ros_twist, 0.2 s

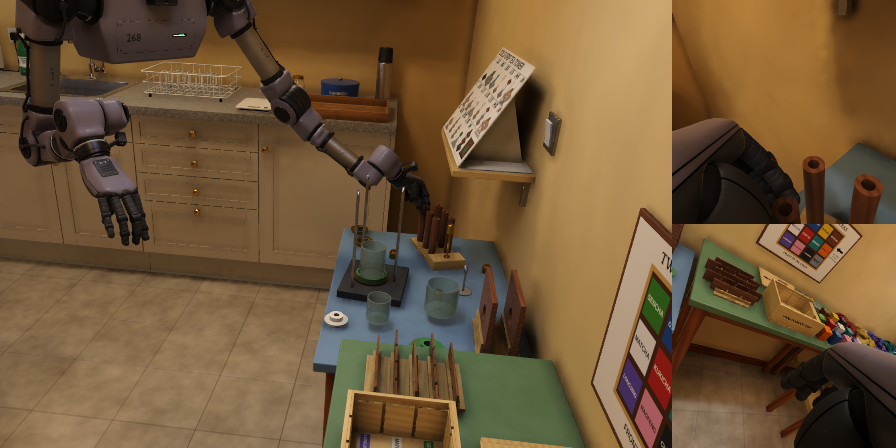R 346 -284 320, 2 -5 -100, 100 2 2, 96, tips 15 -12 123, 26 105 124, 5 106 125, -16 106 122, -40 102 103. L 450 671 124, 47 10 -88, 20 -98 0, 15, tips 15 -30 125, 22 -59 126, 5 -62 126, -11 -40 66, -27 -37 59. Base. Camera 1297 -800 792, -58 71 -40, 76 65 5

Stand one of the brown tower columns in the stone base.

right_twist: {linear: {x: 0.000, y: 0.000, z: 0.000}, angular: {x: 0.00, y: 0.00, z: 0.00}}
right_gripper: {position: 0.096}
right_thumb: {thumb_x: 0.000, thumb_y: 0.000, thumb_z: 0.000}
right_index: {index_x: 0.000, index_y: 0.000, index_z: 0.000}
right_middle: {middle_x: 0.000, middle_y: 0.000, middle_z: 0.000}
right_ring: {ring_x: 0.000, ring_y: 0.000, ring_z: 0.000}
right_little: {little_x: 0.000, little_y: 0.000, little_z: 0.000}
left_twist: {linear: {x: 0.001, y: 0.000, z: 0.006}, angular: {x: 0.00, y: 0.00, z: 0.00}}
left_gripper: {position: 0.000}
left_thumb: {thumb_x: 0.005, thumb_y: -0.044, thumb_z: -0.015}
left_index: {index_x: -0.005, index_y: 0.019, index_z: -0.009}
left_middle: {middle_x: 0.000, middle_y: 0.021, middle_z: -0.010}
left_ring: {ring_x: 0.001, ring_y: 0.002, ring_z: -0.011}
left_little: {little_x: 0.001, little_y: 0.000, little_z: -0.010}
cmd_vel: {linear: {x: 0.000, y: 0.000}, angular: {z: 0.00}}
